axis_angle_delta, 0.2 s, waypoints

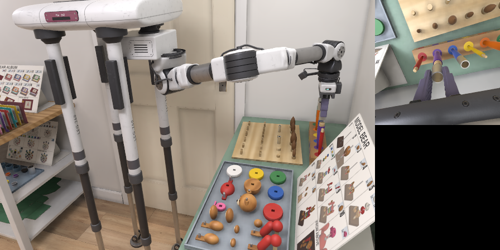R 803 88 194, 1 1 -100, 1 100 1, 21. Base. Camera 685 -1002 615, -33 85 -41, 94 33 -6

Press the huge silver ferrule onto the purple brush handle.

position: 0.0 0.1 -0.8; gripper: 0.0
base: -0.1 0.0 0.0
